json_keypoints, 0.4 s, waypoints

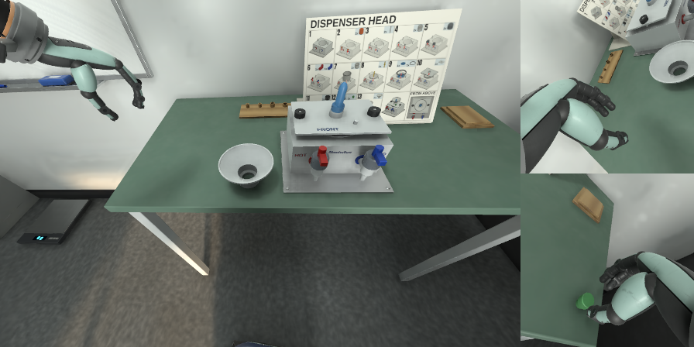R 615 -645 53, 4 -1 -100, 98 -21 4, 36, tips 12 16 104, 20 64 105, 5 64 105. L 529 310 223, 0 0 -100, -91 42 0, 34, tips 13 -16 105, 20 -62 106, 5 -63 105. Base. Camera 262 14 383, 64 14 -75, 15 -99 -6
{"right": {"points": [609.9, -643.3, 172.6, 587.7, -638.7, 51.5, 641.9, -650.5, 53.9], "thumb": [12.3, 15.6, 104.4], "index": [20.4, 63.8, 105.2], "middle": [4.9, 63.6, 104.8]}, "left": {"points": [529.8, 309.8, 342.5, 504.7, 321.3, 222.6, 553.8, 298.4, 222.4], "thumb": [13.0, -15.6, 104.9], "index": [19.9, -62.0, 105.6], "middle": [5.1, -62.7, 105.4]}, "base": [0.0, 0.0, 0.000]}

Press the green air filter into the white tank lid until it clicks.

{"right": {"points": [609.4, -641.5, 142.4, 587.0, -636.9, 21.4, 641.2, -648.7, 23.7], "thumb": [12.4, 15.6, 104.5], "index": [20.4, 63.4, 105.2], "middle": [4.9, 63.2, 104.7]}, "left": {"points": [530.5, 309.5, 342.1, 505.5, 320.9, 222.2, 554.3, 298.1, 222.0], "thumb": [13.4, -15.9, 104.9], "middle": [5.0, -63.2, 105.4]}, "base": [-0.2, 0.1, 0.000]}
